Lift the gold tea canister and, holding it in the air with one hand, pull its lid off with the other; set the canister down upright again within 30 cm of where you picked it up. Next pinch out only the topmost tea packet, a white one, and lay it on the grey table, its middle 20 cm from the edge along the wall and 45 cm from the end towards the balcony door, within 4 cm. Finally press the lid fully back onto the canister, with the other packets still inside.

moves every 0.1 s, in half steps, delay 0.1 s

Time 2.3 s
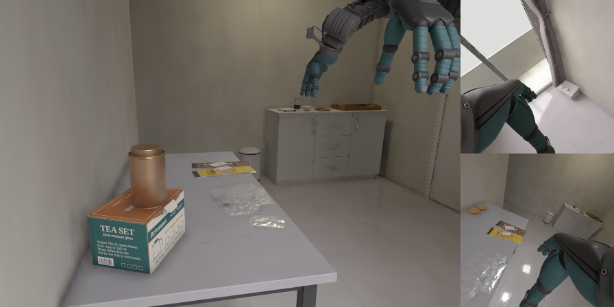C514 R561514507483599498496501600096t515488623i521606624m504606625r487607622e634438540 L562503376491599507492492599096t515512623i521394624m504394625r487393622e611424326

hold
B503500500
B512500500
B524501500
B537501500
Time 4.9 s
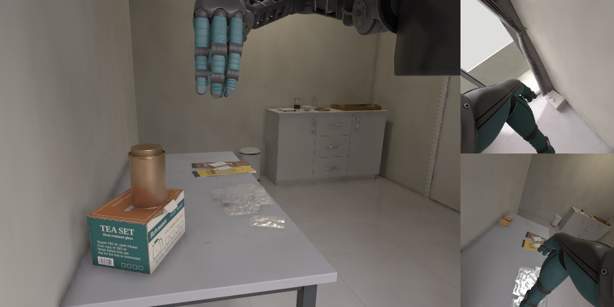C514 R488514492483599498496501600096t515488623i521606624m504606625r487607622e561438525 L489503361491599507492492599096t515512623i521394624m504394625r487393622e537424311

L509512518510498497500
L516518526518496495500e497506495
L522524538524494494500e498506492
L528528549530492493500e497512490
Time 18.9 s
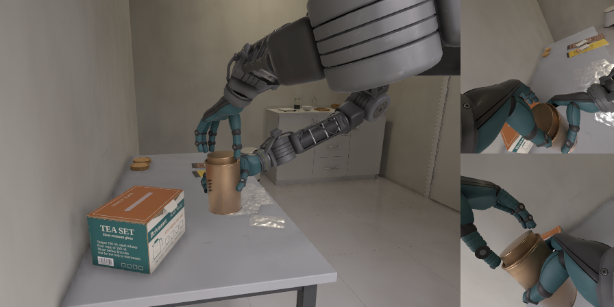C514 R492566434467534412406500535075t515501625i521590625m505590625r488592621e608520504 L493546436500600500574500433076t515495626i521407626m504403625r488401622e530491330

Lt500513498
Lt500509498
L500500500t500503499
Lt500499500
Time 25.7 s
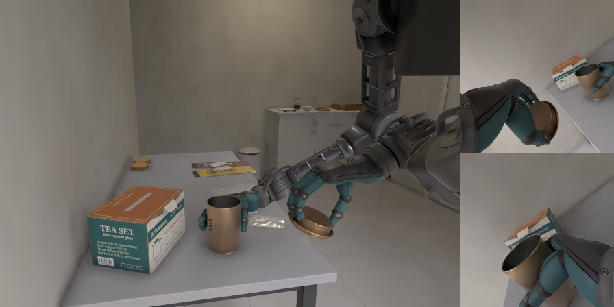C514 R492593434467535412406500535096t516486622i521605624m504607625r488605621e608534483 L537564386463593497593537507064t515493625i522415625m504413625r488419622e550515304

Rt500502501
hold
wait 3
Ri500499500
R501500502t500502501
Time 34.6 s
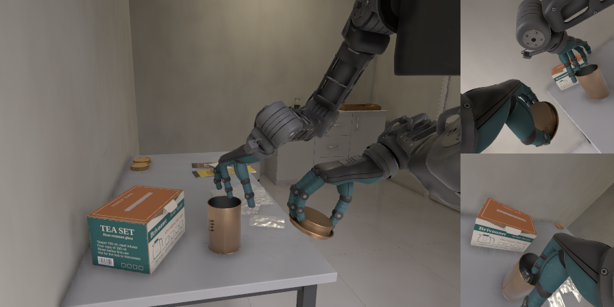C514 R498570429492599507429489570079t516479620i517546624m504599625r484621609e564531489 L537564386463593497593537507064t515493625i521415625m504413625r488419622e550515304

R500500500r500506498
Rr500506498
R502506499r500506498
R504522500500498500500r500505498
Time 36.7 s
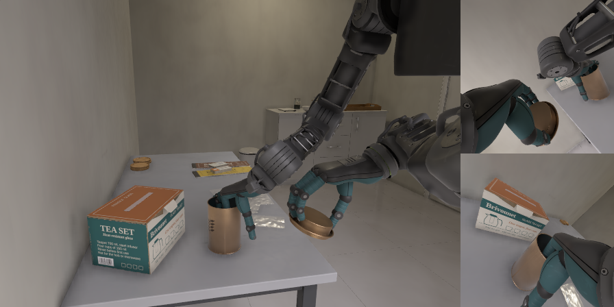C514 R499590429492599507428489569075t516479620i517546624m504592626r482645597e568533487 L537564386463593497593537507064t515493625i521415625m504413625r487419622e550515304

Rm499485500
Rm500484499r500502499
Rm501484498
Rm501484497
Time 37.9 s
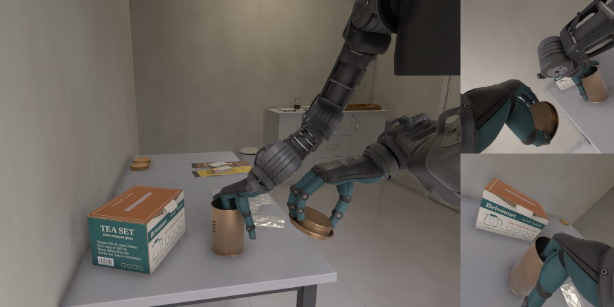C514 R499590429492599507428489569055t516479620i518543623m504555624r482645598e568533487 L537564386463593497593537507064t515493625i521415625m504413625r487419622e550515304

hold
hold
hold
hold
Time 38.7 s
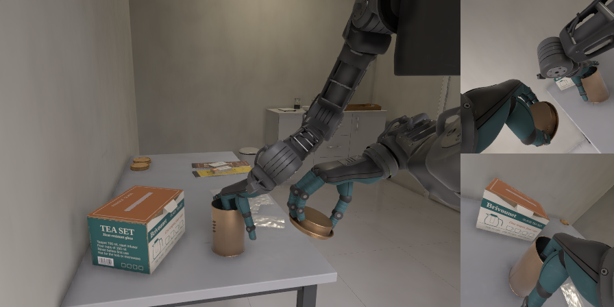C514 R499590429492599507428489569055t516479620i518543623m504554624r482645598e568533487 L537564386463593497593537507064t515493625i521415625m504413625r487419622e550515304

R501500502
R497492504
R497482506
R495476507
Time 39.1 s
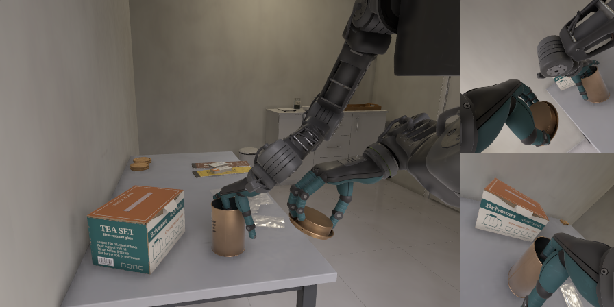C514 R499590429492599507428489569055t516479620i518543623m504554624r482645598e568533487 L537564386463593497593537507064t515493625i521415625m504413625r487419622e550515304

R493472508
R494462510
R494452510e488488515
R495446507e485488515
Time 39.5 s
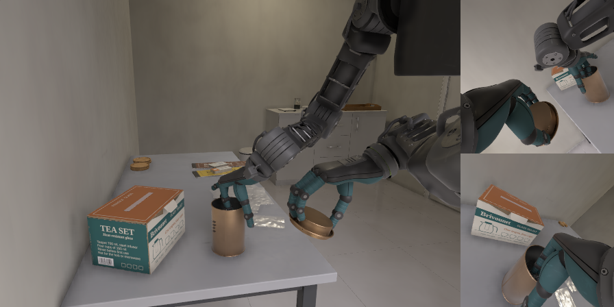C514 R498582431492599507428489569054t516479620i518546624m504551622r482645598e567532489 L537564386463593497593537507064t515493625i521415625m504413625r487419622e550515304

R496442505 Lm500519496r502508498
R496442502
R498444501
R498450501
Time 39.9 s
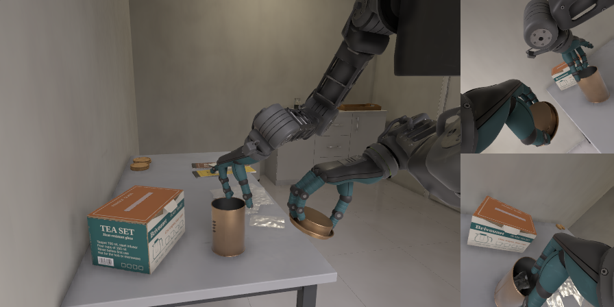C514 R497570432492599507428489569054t516479620i518546624m504550622r482645598e564530491 L537564386463593497593537507064t515493625i520415625m503413625r488419621e550515304

R500458500
R500476500
hold
hold
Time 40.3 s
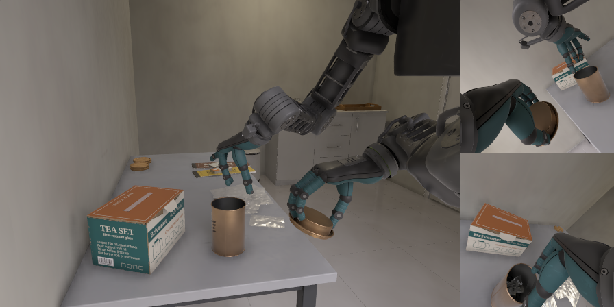C514 R497563433492599507428489569054t516479620i518546624m504550622r482645598e563529492 L537564386463593497593537507064t515493625i520415625m503413625r488419621e550515304

R500500500
Rm500510503
Rm500513502
Rm500514502
Rm500517503
Rm500519503
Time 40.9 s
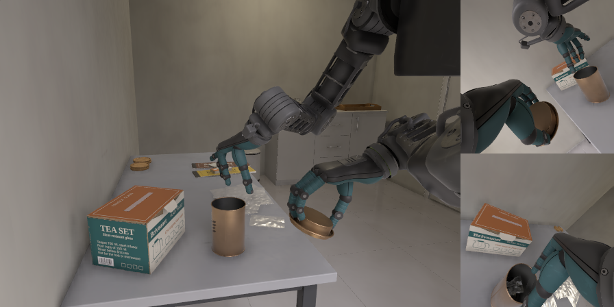C514 R497563433492599507428489569060t516479620i518546624m504563624r482645598e563529491 L537564386463593497593537507064t515493625i520415625m503413625r488419621e550515304

Rm500518502
Rm500517500
Rm500516498
Rm500514498
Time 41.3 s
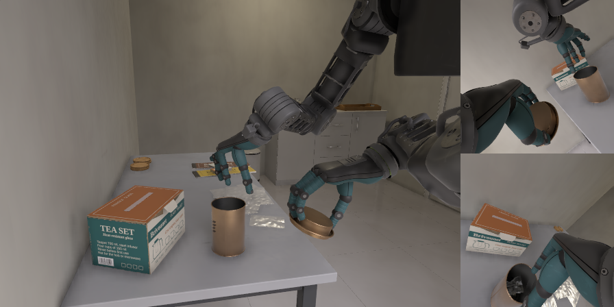C514 R497563433492599507428489569072t516479620i518546624m504586627r482645598e563529491 L537564386463593497593537507064t515493625i520415625m503413625r488419621e550515304

hold
hold
R503500501500490500500
R505502502500480500500
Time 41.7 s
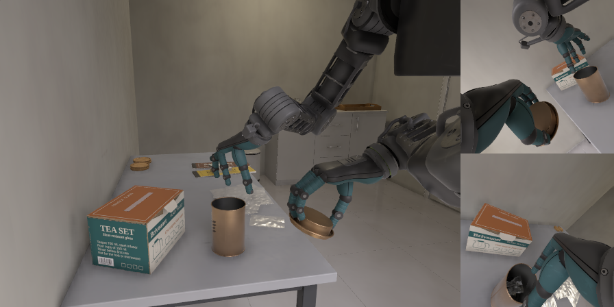C514 R497563433492599507428489569079t516479620i518546624m504600625r482645598e563529491 L537564386463593497593537507064t515493625i520415625m503413625r488419621e550515304

R510504502500470500500e504472541
R511504499500466500500
R509502500500464500500
R510504502499464498500
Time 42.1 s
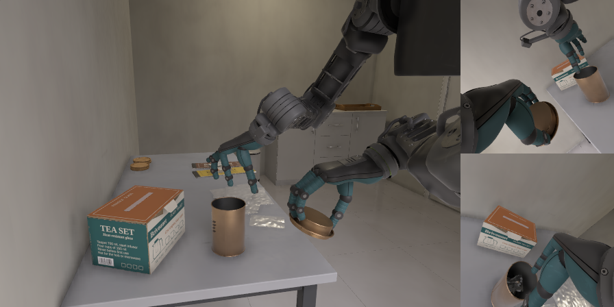C514 R498564433491599506416489553079t516479620i518546624m504600625r482645598e564525499 L537564386463593497593537507064t515493625i520415625m503413625r488419621e550515304

R512504501499466498500
R510504502500466500500
R511504499500464500500
R510506502500464500500
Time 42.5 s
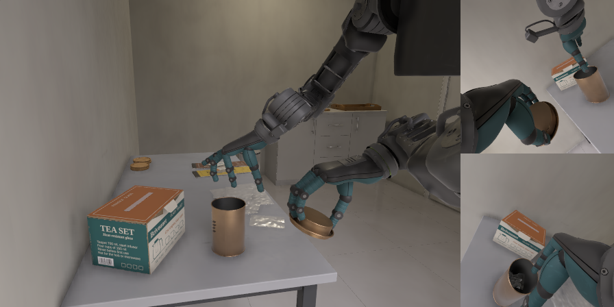C514 R501564433490599503405490530079t516479620i518546624m504600625r482645598e566517508 L537564386463593497593537507064t515493625i520415625m503413625r488419621e550515304

R510510502500464500500
R512516501500466500500
R509520500500466500500
R507522501498468501500
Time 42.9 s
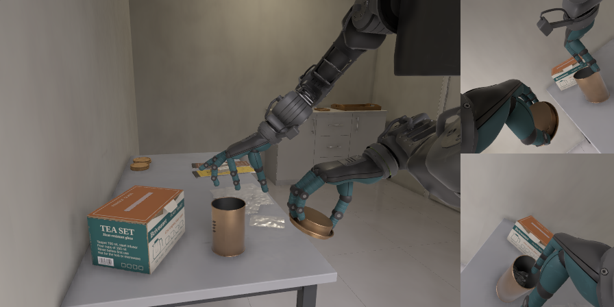C514 R503567433490599501401489504079t516479620i518546624m504600625r482645598e567508516 L537564386463593497593537507064t515493625i520415625m503413625r488419621e550515304

R505518502497476499500
R505512502499484498500
R502506499500492500500
R502502499
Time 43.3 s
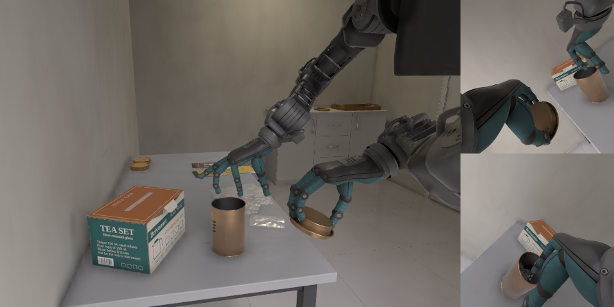C514 R504570433490599499402490486079t516479620i518546624m504600625r482645598e567502520 L537564386463593497593537507064t515493625i520415625m503413625r488419621e550515304

hold
R500500500
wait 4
R497500499
hold
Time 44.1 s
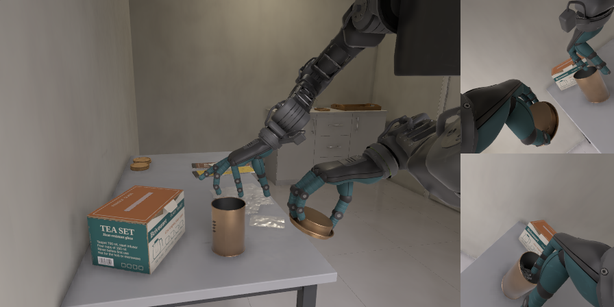C514 R504571433490599498402489485079t516479620i518546624m504600625r482645598e568502520 L537564386463593497593537507064t515493625i520415625m503413625r488419621e550515304

Lr501507500
hold
R500508500
R500526500
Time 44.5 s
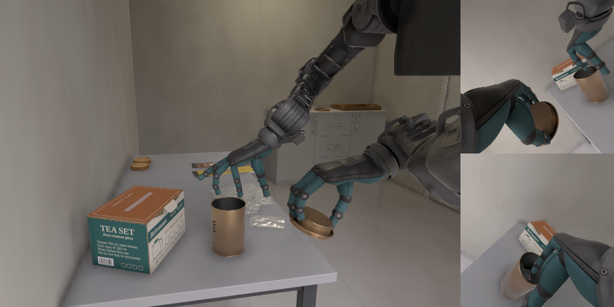C514 R504571432490599498402489485079t516479620i518546624m504600625r482645598e567502520 L537564386463593497593537507064t515493625i520415625m503413625r488419622e550515304

R502538499e501514493
R502540499
R498540501
R500540500
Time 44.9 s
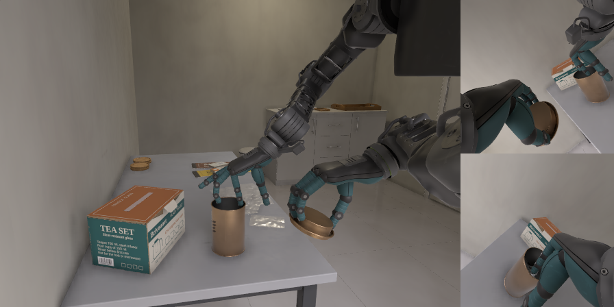C514 R504577432489599499402489485079t516479620i518546624m504600625r482645598e568505518 L537564386463593497593537507064t515493625i520415625m503413625r488419622e550515304

R500540500
R500538500
R500534500
R500526500
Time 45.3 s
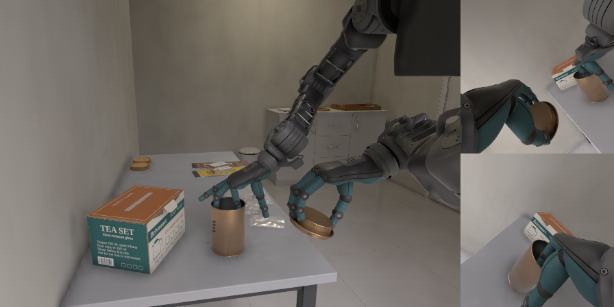C514 R504586432489599498402489485079t516479620i518546624m504600625r482645598e569509516 L537564386463593497593537507064t515493625i520415625m503413625r488419622e550515304

R500518500
R501514502
R500508500
Rr500500499
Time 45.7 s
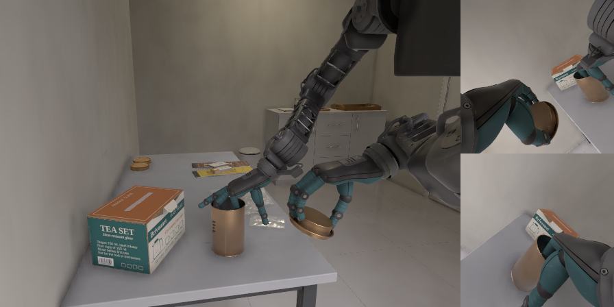C514 R504590432489599499402489485079t516479620i518546624m504600625r482645597e570511514 L537564386463593497593537507064t515493625i520415625m503413625r488419622e550515304

Rm499500499r501501498
hold
R500502500r501499500
Rm500485500r500498502
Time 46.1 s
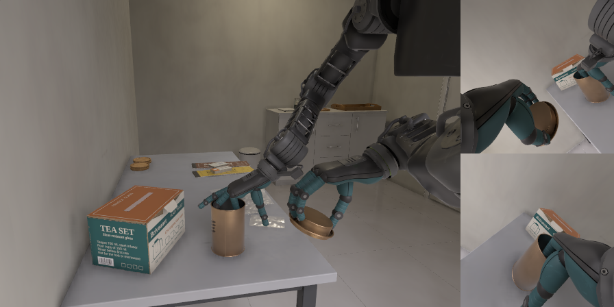C514 R504591432489599498402489485079t516479620i518546624m504600625r483647595e570512514 L537564386463593497593537507064t515493625i520415625m503413625r488419622e550515304

R500500500m500483501
Rm499487503
Rm500487502r500500502
Rm500485500r500498504
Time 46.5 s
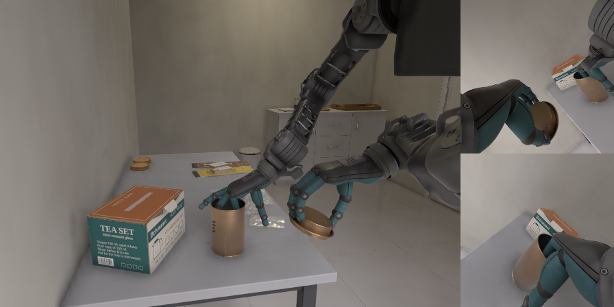C514 R504591432489599498402489485071t516479620i518546624m503585626r483645597e570512514 L537564386463593497593537507064t515493625i520415625m503413625r488419622e550515304

Rm501484499r500498503
Rm501484498
Rm501484497r500499500
Rm501484496r500506492
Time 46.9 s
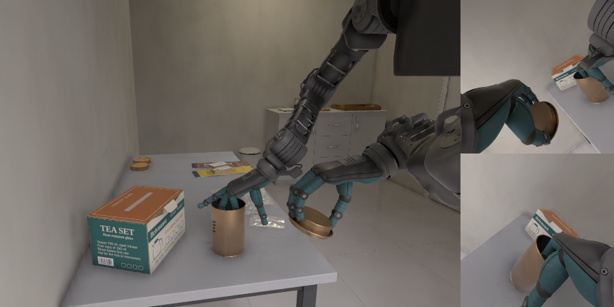C514 R503590432489599499402489485063t516479620i518545624m504568627r482645598e570511514 L537564386463593497593537507064t515493625i520415625m503413625r488419622e549515304

Rm501486496
Rr501506492
Rm500494498r500501498
Rr500497504
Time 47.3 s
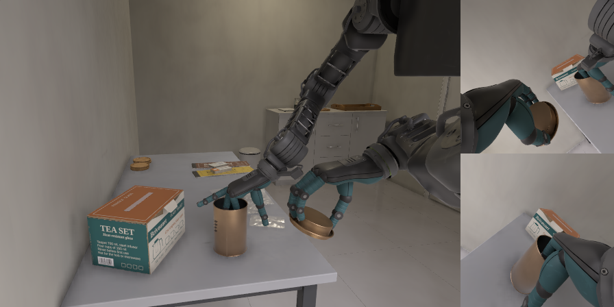C514 R504590432489599499402489485056t516479620i518544623m505555624r482650591e570512514 L537564386463593497593537507064t515493625i520415625m503413625r488419622e550515304

hold
Rm500497498r499500500
Rr499505493
Rr499506492
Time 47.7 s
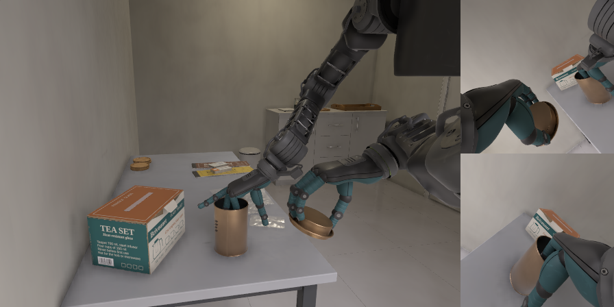C514 R504590432489599498402489485054t516479620i518543623m504553624r482646596e570511514 L537564386463593497593537507064t515493625i520415625m503413625r488419622e550515304

Rr499505492
Rr500498502
Rr501496505
hold
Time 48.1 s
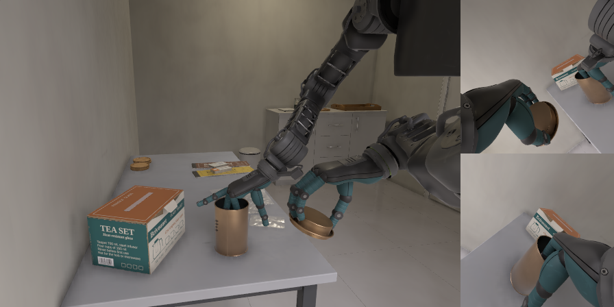C514 R504591432489599498402489485054t516479620i518544623m504553623r481650591e570512514 L537564386463593497593537507064t515493625i520415625m503413625r488419622e550515304

Rr500502497
Rr500506492
hold
Rr500505491
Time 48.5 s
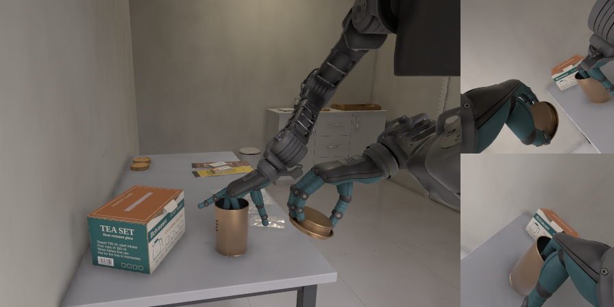C514 R504590432489599498402489485054t516479620i518544623m504553623r482648594e570512514 L537564386463593497593537507064t515493625i520415625m503413625r488419622e549515304

Rr500499502
R498498501r500497505 Lt502446483m502519496
R496490500r500496505
R494484501r500497504
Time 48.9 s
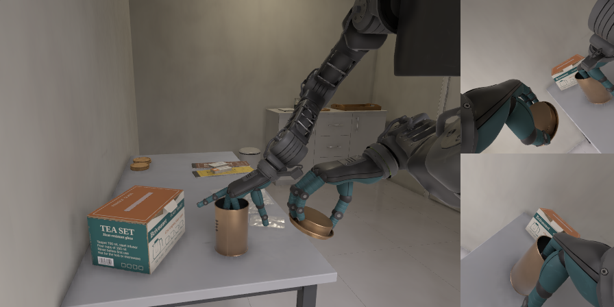C514 R504590432490599498402489485054t516479620i518544623m504553623r482649592e570511514 L537564386463593497593537507064t515493625i520415625m504413625r488419622e550515304

R493478499r500499500
R493476499
R494472501r500502497
R494468501
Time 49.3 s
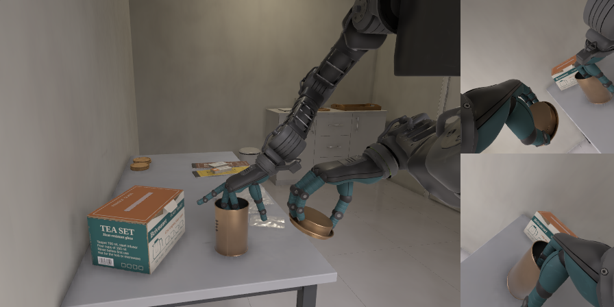C514 R503586432490599498402489485054t516479620i518544623m504553623r483644599e569510515 L537564386463593497593537507064t515493625i521415625m504413625r488419622e550515304

R496466500
R497464499
R497458499e488476511
R496452500
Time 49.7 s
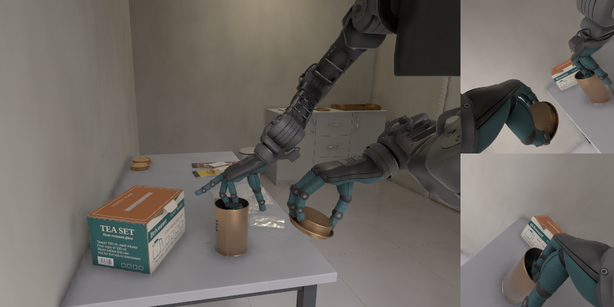C514 R502579432489599498402489485054t516479620i518544623m504553623r483644599e568507517 L537564386463593497593537507064t515493625i521415625m504413625r488419622e550515304

R496448500
R496446500
R497448499
R498458501
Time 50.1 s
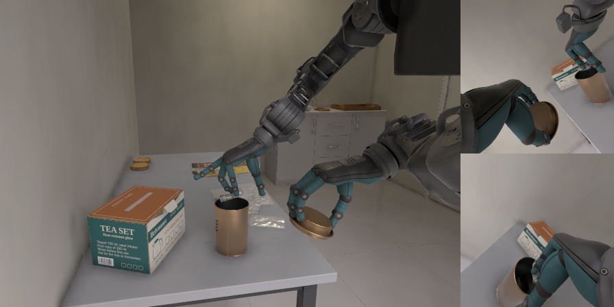C514 R501568432489599499402489485054t516479620i518544623m504552622r483644599e566502519 L537564386463593497593537507064t515493625i521415625m504413625r488419622e550515304

R498478501
hold
hold
hold
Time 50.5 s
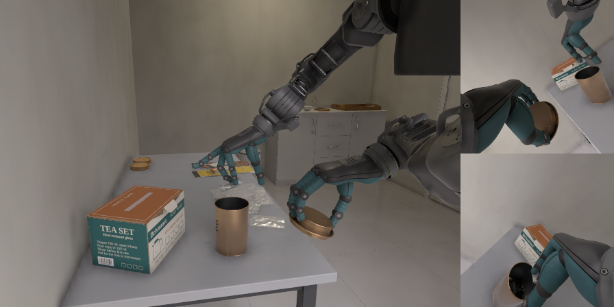C514 R501563433490599499402489485054t516479620i518544623m504552623r483644599e565499521 L537564386463593497593537507064t515493625i521415625m504413625r488419622e550515304

hold
hold
hold
hold
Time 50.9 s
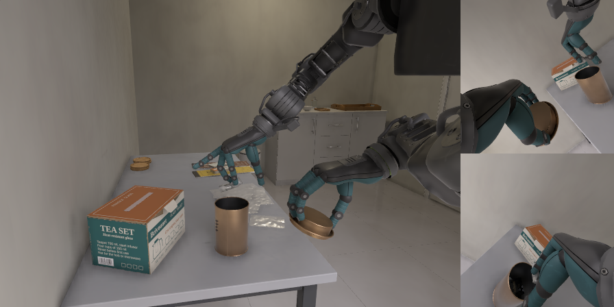C514 R501563433490599499402489485054t516479620i518544623m504552623r483644599e565499521 L537564386463593497593537507064t515493625i521415625m504413625r488419622e550515304

hold
R482500521501502502500
R462500543499506503500
R441500565500508504500
